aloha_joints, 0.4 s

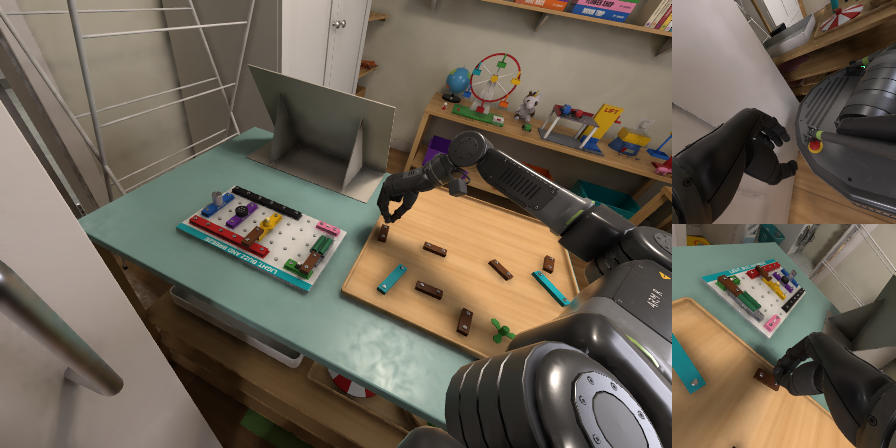R joints 116 105 -101 94 111 -65 -44, 383 -557 828, 0 0 -100, 88 48 0, 0, tips 15 42 124, 23 51 125, 6 51 125, -9 40 61, -21 39 55. L joints -55 23 2 96 128 -27 -127, 23 255 439, 5 -16 -99, -84 53 -13, 31, tips 15 -23 124, 21 -70 126, 4 -70 125, -12 -71 122, -28 -73 109. Torso joints 159. Base. Head -45 34. Camera 152 -64 1244, 46 -58 -66, -69 -71 14
[-0.955, 0.405, 0.028, 1.678, 2.228, -0.467, -2.222, 0.33, 0.015, -0.023, 0.124, 0.021, -0.070, 0.126, 0.004, -0.070, 0.125, -0.012, -0.071, 0.122, -0.028, -0.073, 0.109, 2.020, 1.826, -1.763, 1.640, 1.946, -1.132, -0.771, 0.00, 0.015, 0.042, 0.124, 0.023, 0.051, 0.125, 0.006, 0.051, 0.125, -0.009, 0.040, 0.061, -0.021, 0.039, 0.055, 0.159, 0.000, 0.000, 0.000, -0.785, 0.594]

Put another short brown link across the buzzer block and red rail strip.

[-0.955, 0.404, 0.028, 1.678, 2.228, -0.467, -2.222, 0.32, 0.015, -0.023, 0.124, 0.021, -0.070, 0.126, 0.004, -0.070, 0.125, -0.012, -0.070, 0.122, -0.028, -0.073, 0.109, 2.017, 1.827, -1.768, 1.640, 1.945, -1.126, -0.775, 0.00, 0.015, 0.047, 0.123, 0.023, 0.049, 0.124, 0.006, 0.049, 0.124, -0.010, 0.041, 0.060, -0.021, 0.040, 0.055, 0.159, 0.000, 0.000, 0.000, -0.785, 0.594]
